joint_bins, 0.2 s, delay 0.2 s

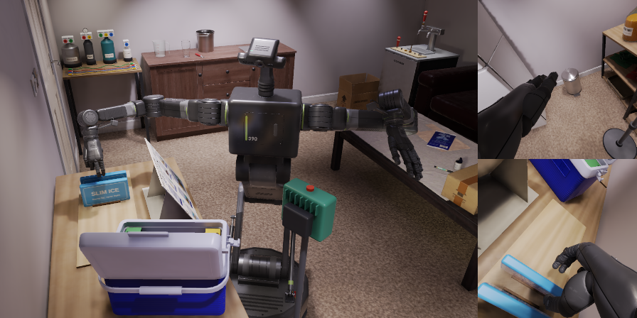R joints 109 121 -99 80 104 -85 -67, 135 -685 945, -19 -9 -98, 88 43 -21, 46, tips 15 17 124, 23 77 125, 6 78 125, -10 41 66, -22 39 60. L joints 120 98 -81 126 -96 92 -115, 339 423 1162, 16 -26 -95, -83 -56 1, 29, tips 55 -104 74, 26 -143 97, 4 -153 102, -17 -145 98, -40 -123 85. Torso joints 307. Base. Camera 1507 93 1817, -86 -12 -49, -13 99 0

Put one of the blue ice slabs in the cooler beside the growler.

132 129 113 124 129 139 122 122 128 128 128 128 128 128 128 128 128 128 128 128 128 128 128 128 128 128 128 128 128 128 79 128 128 128 128 128 128 128 128 128 128 128 128 128 128 128 128 128 128 128
